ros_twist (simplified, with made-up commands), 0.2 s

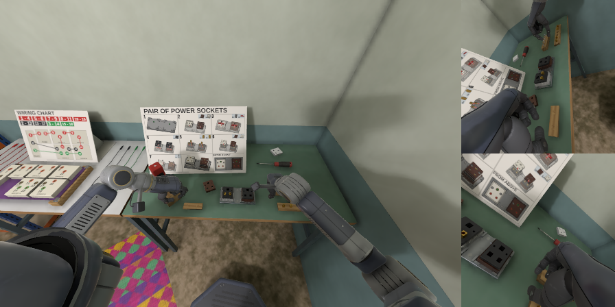R 494 -92 109, 0 0 -100, 99 13 0, 12, tips 15 28 124, 15 65 126, 7 44 74, -10 40 66, -22 39 60. L 384 280 132, 0 0 -100, -64 77 0, 4, tips 17 -33 107, 18 -61 108, 6 -43 74, -10 -40 66, -21 -39 60. Base. Camera 114 15 693, 70 12 -70, 17 -99 0

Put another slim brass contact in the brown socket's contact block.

right_twist: {linear: {x: 0.002, y: -0.228, z: -0.020}, angular: {x: 0.00, y: 0.00, z: 0.00}}
right_gripper: {position: 0.012}
right_thumb: {thumb_x: 0.000, thumb_y: 0.000, thumb_z: 0.000}
right_index: {index_x: 0.000, index_y: 0.000, index_z: 0.000}
right_middle: {middle_x: 0.000, middle_y: 0.000, middle_z: 0.000}
right_ring: {ring_x: 0.000, ring_y: 0.000, ring_z: 0.000}
right_little: {little_x: 0.000, little_y: 0.000, little_z: 0.000}
left_twist: {linear: {x: 0.000, y: 0.000, z: 0.000}, angular: {x: 0.00, y: 0.00, z: 0.00}}
left_gripper: {position: 0.004}
left_thumb: {thumb_x: 0.000, thumb_y: 0.000, thumb_z: 0.000}
left_index: {index_x: 0.000, index_y: 0.000, index_z: 0.000}
left_middle: {middle_x: 0.000, middle_y: 0.000, middle_z: 0.000}
left_ring: {ring_x: 0.000, ring_y: 0.000, ring_z: 0.000}
left_little: {little_x: 0.000, little_y: 0.000, little_z: 0.000}
cmd_vel: {linear: {x: 0.000, y: 0.000}, angular: {z: 0.00}}
